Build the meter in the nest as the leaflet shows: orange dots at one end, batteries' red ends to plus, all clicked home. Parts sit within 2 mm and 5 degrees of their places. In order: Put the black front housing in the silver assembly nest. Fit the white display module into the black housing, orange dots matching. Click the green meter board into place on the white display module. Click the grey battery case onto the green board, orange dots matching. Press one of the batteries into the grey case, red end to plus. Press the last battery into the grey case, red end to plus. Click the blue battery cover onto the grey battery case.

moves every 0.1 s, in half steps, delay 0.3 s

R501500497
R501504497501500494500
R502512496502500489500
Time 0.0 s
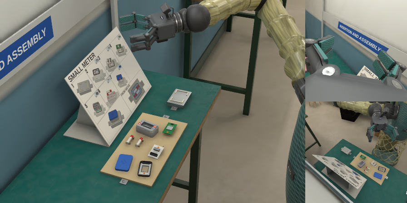C535 R477665571404507471471495596112e604684681

R505536489503504473500
R506568481507506451500
R509596474510508437500
R513612469510510434500
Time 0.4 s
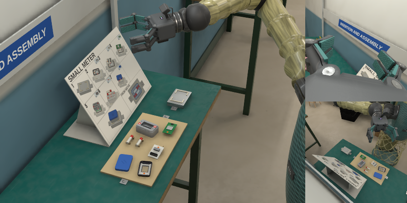C535 R477668571405513472471496596112e604683680

R513622469510510437500
R513624469508510438500
R514624471508512441500
R514620471508514445497e424444446
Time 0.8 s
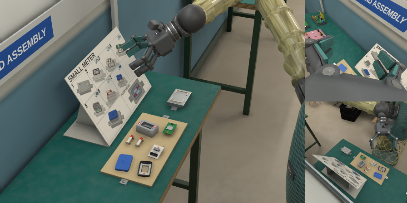C535 R480693564422560480477503597112e594665673

R514620471507514451500e417460443
R513622469507514454490e413468441
R513620469505514458500
R514618471504514461493
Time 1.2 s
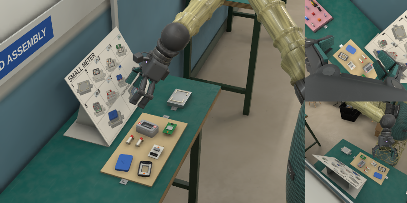C535 R483720558451587491489504599109e578653661

R516620470504516463500
R513618469503516466494
R512610472502514472500
R512598475500512476500
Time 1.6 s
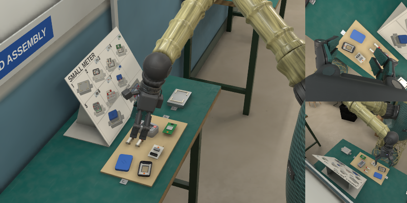C535 R486747551479598498501503600094e559650648

R509568482500510483500e450530474
R506538488500506490500
R503514493
hold
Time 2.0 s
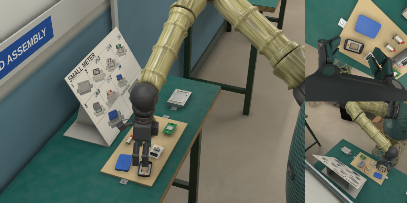C535 R488768546498600500511500599088e543656638

hold
R500500500
hold
R502502499
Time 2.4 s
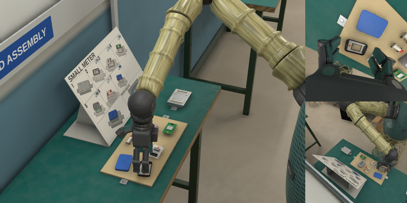C535 R489770545500600500512500599088e542657637

R504506499500502500494
R507514500
R506522501
R504524499
R502524499
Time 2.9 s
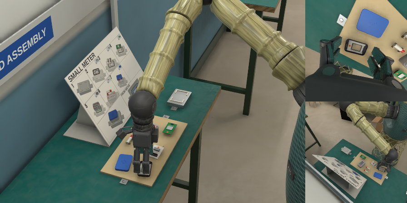C535 R489771545500600500513500599082e542657637

R500518500
R500510500
hold
hold
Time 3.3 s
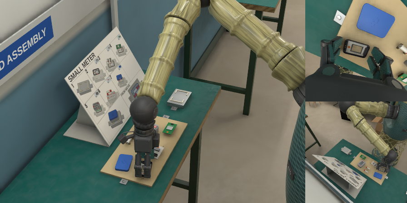C535 R490777545500600500513500599082e540659637

R500500500500500500483
hold
hold
hold
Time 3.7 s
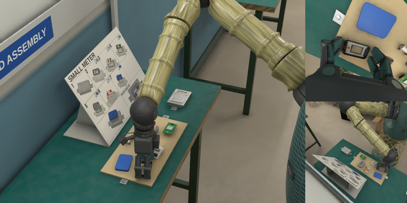C535 R490777545500600500513500599081e540659637

hold
R502498499500500500491
hold
hold
hold
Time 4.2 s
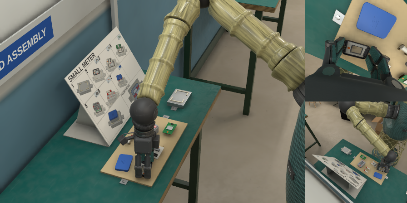C535 R490777545500600500513500599071e540659637

R500492500
R501480504501500502500
R507460524503502508500
R516448547506504515500
R526456577507506524500
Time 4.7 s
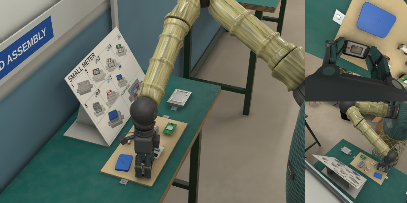C535 R490776545500600500513500599071e541658637

R530472599509508528500e600508584
R533486611511508529500e609532594
R534496613509508528500e615546593
R533500604506508520500
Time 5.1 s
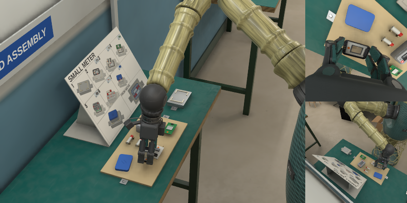C535 R494767558485599504516498599071e559656651

R531500593504506512500
R529500587502506506500
R526500579501506502500
R523500572503506501500
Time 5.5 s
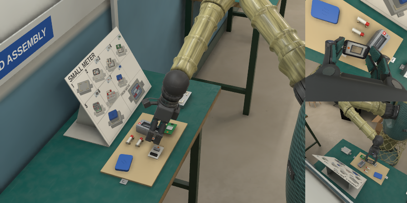C535 R501766582469594510522497597071e584669671

R522500567502506499500
R520500564500504500500
R519502560500504500500
R519504555499504498500e564636512
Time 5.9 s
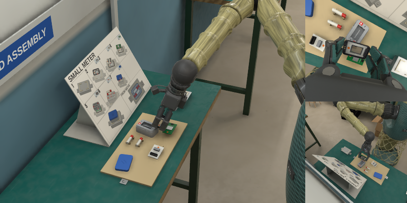C535 R506765599467594511526498596071e605691682

R520500564499504496500e563622500
R529500587496506488500e571610494
R533500601493508483500e564596487
R536504609492508474500e552576488
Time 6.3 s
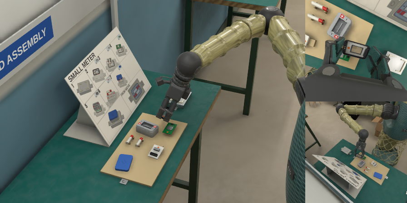C535 R510766610467594510528500596071e617715685

R536508609491508470500
R533520601491508470500
R528528583493508473500
R518524553496506481500
